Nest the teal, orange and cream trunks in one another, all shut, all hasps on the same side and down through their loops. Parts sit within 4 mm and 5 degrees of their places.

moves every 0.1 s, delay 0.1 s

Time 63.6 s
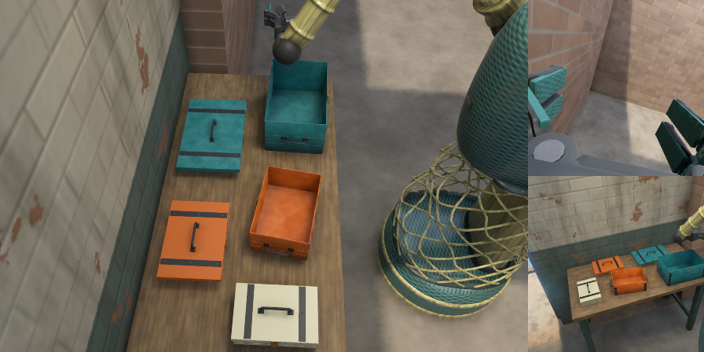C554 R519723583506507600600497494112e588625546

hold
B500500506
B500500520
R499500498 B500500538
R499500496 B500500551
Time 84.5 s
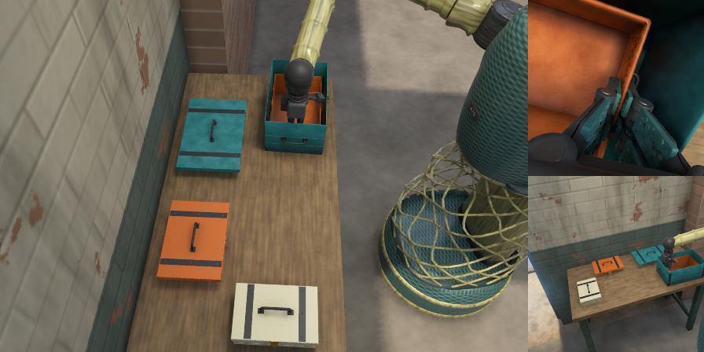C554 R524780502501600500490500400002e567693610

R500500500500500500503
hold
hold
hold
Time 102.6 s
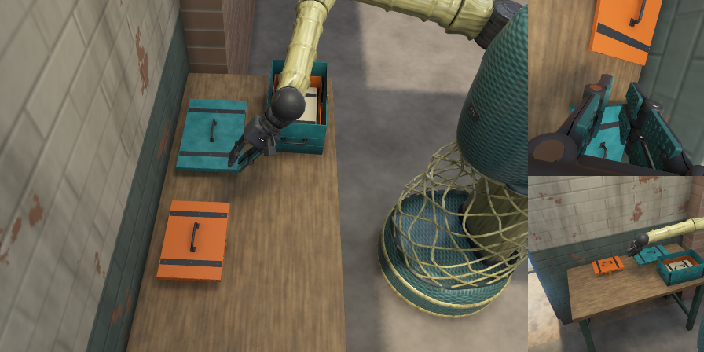C554 R478754447440579488420441511020e549688566

R479513451505501506500
R479513452505502505500e497513438
R479513452505502504500
R480514454506502502500
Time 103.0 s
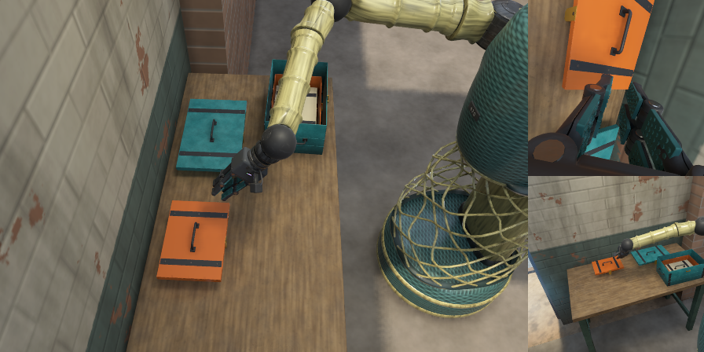C554 R468759426434575495425435508020e546691539

R482514458506502501500
R486511467505501501500
R491507478503501501500
R495503489
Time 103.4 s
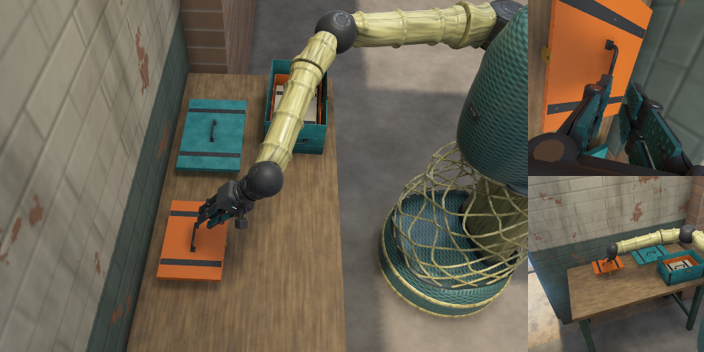C554 R459764408434575503425434504020e548697513

hold
hold
hold
R497508500
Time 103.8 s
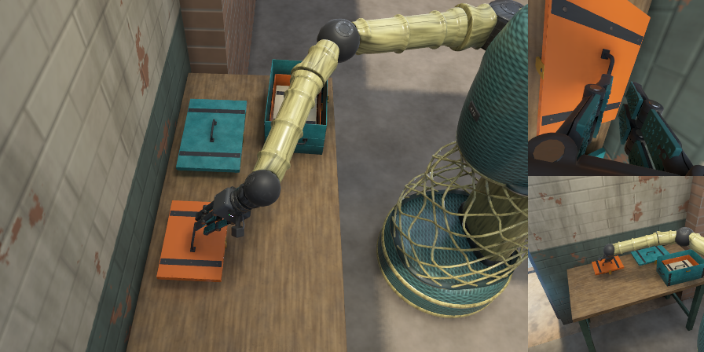C554 R458765405433574504426433504020e549698509

R494516500
R492522500
R491522500
R490519500500499501500
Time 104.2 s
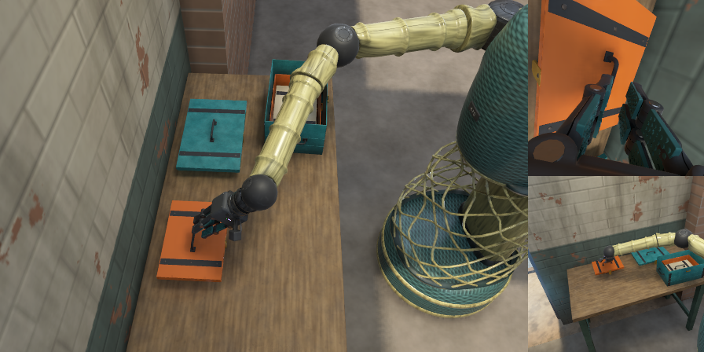C554 R456771405433574504426433504020e549702507

R489517501
R489513501
R492508500
R497504499500500500500
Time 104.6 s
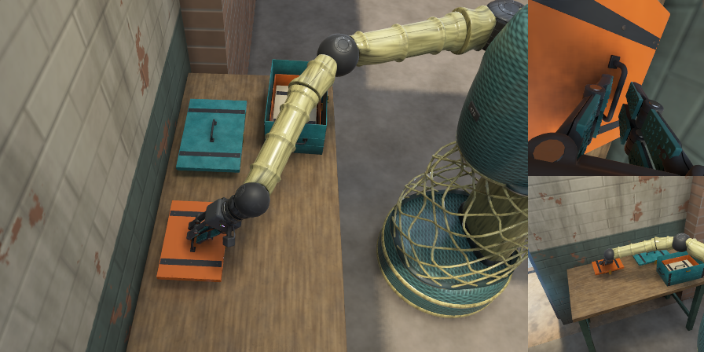C554 R451779406433574503426433504020e549708504

hold
hold
R500500501500500500480
hold
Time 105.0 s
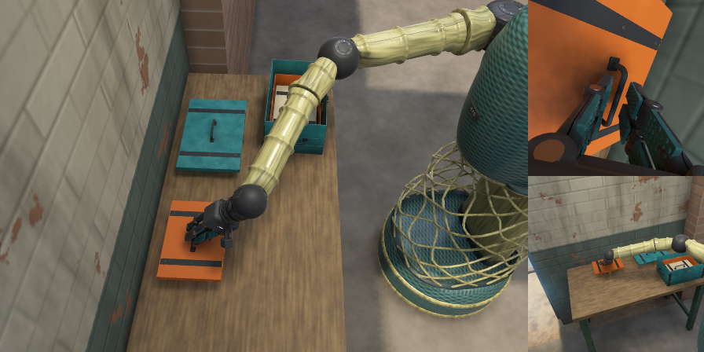C554 R450780406433574503426433504020e550709503

hold
hold
hold
hold
R500488500
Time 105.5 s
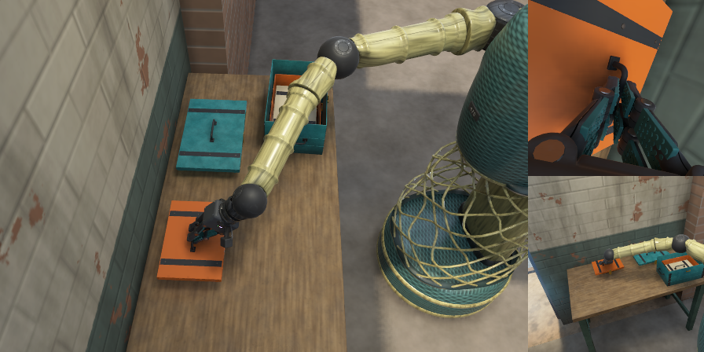C554 R450780406433574503426433504006e549709504

R501476501
R505465508
R511462517e493476528
R517467530
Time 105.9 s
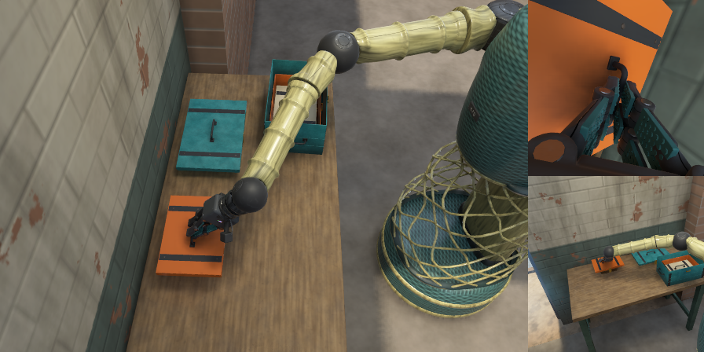C554 R451771407433574504426433504006e549703506

R522474540
R524478544500501500500
R525478545
R526479544500501499500
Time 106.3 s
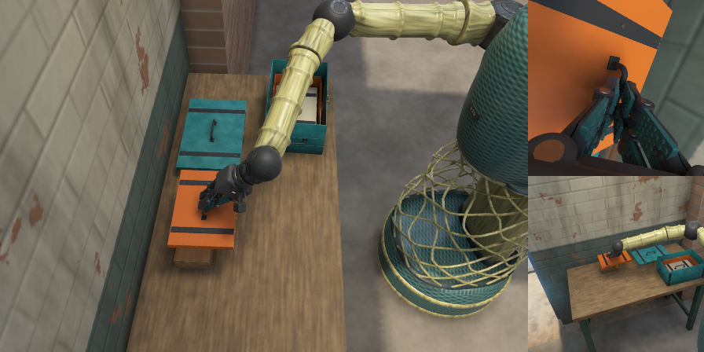C554 R458761420432574503427432504006e546692528

R526480545
R526481546e505483552
R526482546e507485552
R526485546e509485549
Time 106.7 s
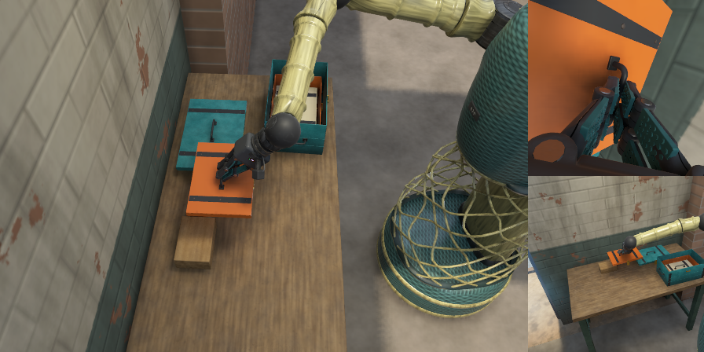C554 R472751441432574503426432505006e548682551

R526485546e511486548
R527488547500502500500e512490547
R528489547e514491547
R528491548501501499500e516493548
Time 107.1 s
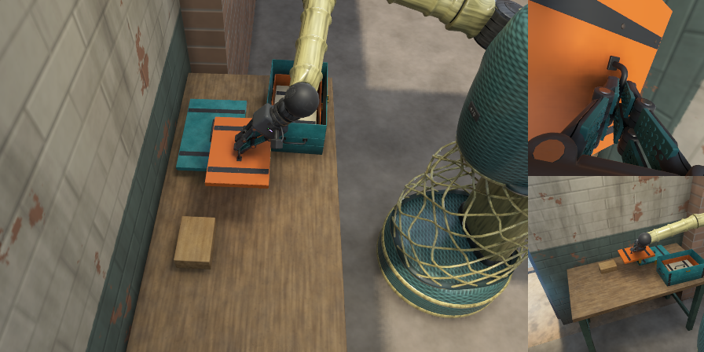C554 R484745461432574504427432506006e553677572

R527492548e519492548
R527494548e520496547
R528496548500501500500
R528497548
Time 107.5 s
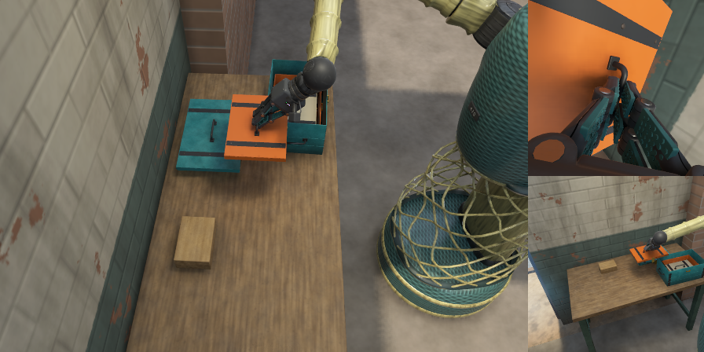C554 R496742481433574504426433506006e562674593

R528499548
R528499548501501499500
R528501548501502499500e530506546
R528501548e533510547
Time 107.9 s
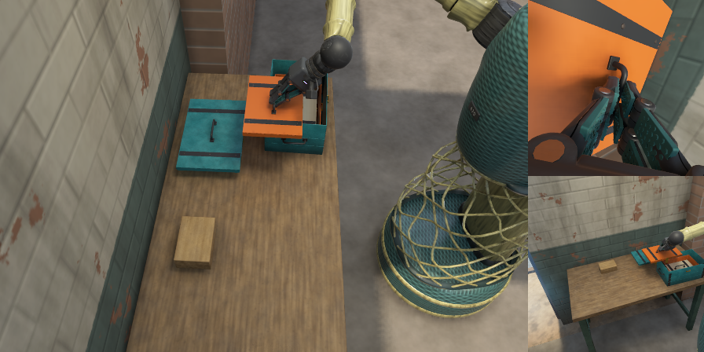C554 R508741499433574505427432506006e574674614

R527501548e536511546
R526500544e536511541
R523500539
R517501530500501500500
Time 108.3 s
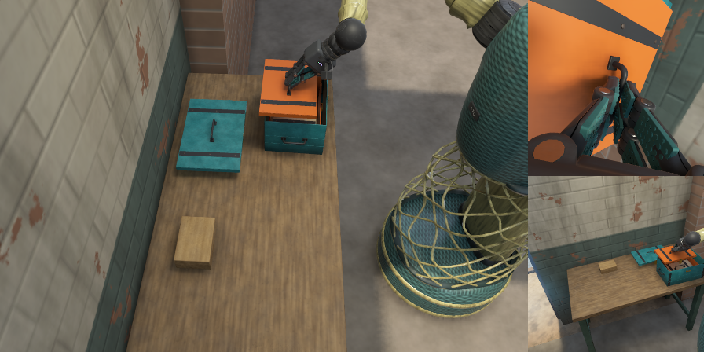C554 R521742522433574506426433507006e589679633

R512500520
R507500509
hold
R500499500
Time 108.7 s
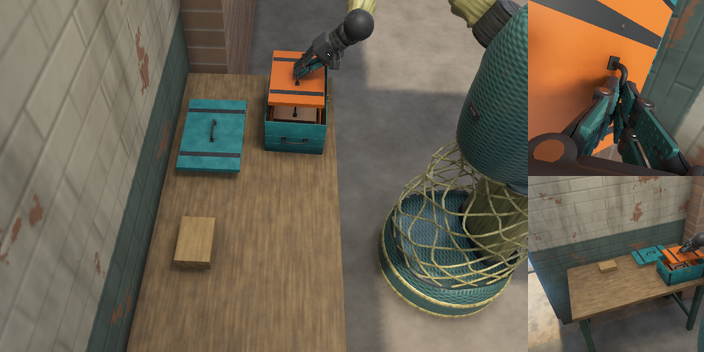C554 R527742531433574506426433508006e599682641

hold
hold
hold
R501507498
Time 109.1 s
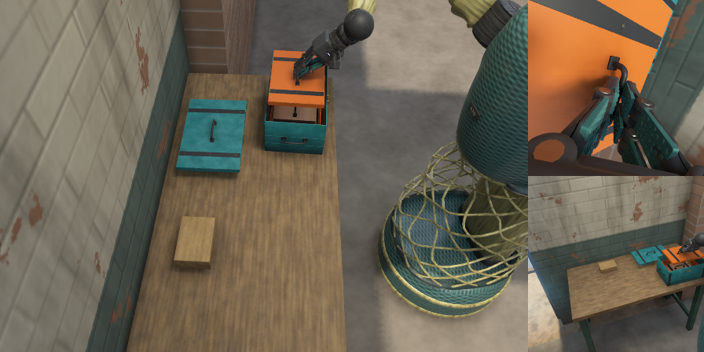C554 R527742531433574506426433508006e599682642

R501516498
R501522499
R501525500
R501526500
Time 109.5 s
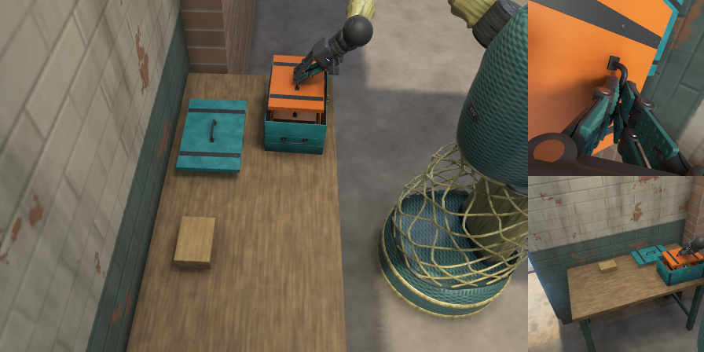C554 R527749531433574506426433508006e597684641

R501525499e495513499
R500520499
R501514500
R501507500
